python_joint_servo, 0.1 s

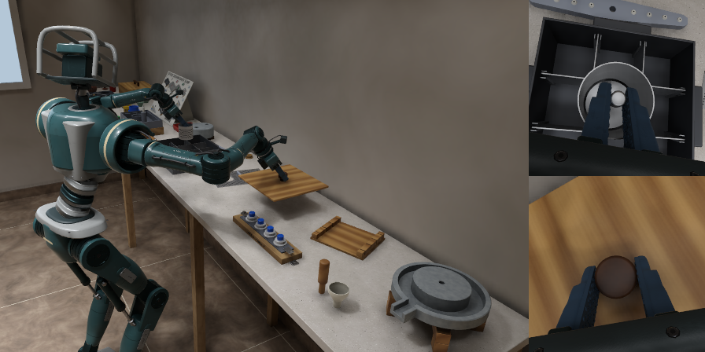R joints 77 77 -74 98 -123 74 60, 525 -510 127, 48 -34 -81, -58 -81 0, 35. L joints 84 38 -72 96 -112 73 32, 595 121 183, 55 -25 -80, -42 -91 0, 13. Torso joints 376. Base. Camera -745 -1392 777, 73 56 -39, 62 -78 4
right.servo_j([1.345, 1.341, -1.293, 1.715, -2.149, 1.294, 1.046])
right.gripper.move(0.035)
left.servo_j([1.474, 0.665, -1.255, 1.672, -1.960, 1.278, 0.563])
left.gripper.move(0.013)
torso.move(0.376)
base.move(0.000, 0.000, 0.000)

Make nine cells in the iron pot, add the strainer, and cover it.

right.servo_j([1.385, 1.287, -1.259, 1.758, -2.146, 1.381, 1.057])
right.gripper.move(0.018)
left.servo_j([1.472, 0.650, -1.261, 1.695, -1.976, 1.286, 0.601])
left.gripper.move(0.000)
